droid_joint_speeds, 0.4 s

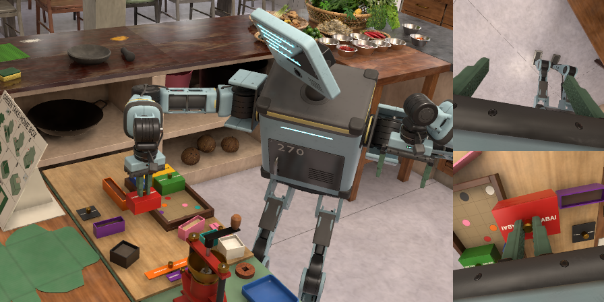R joints 120 63 -81 96 -90 100 -22, 518 -402 935, 0 -2 -100, 81 -58 1, 13. L joints 151 66 -81 123 -58 112 -116, 355 306 1104, 1 0 -100, 0 -100 0, 110. Torso joints 362. Base. Camera 1802 228 1875, -84 -25 -48, -33 94 9

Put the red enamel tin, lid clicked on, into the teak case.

[0.00, 0.55, 0.03, 1.06, 0.19, -0.05, 0.53, 1.00, 0.00, 0.00, 0.00, 0.00, 0.00, 0.00, 0.00, 0.00, 0.002, 0.000, 0.000, 0.000]
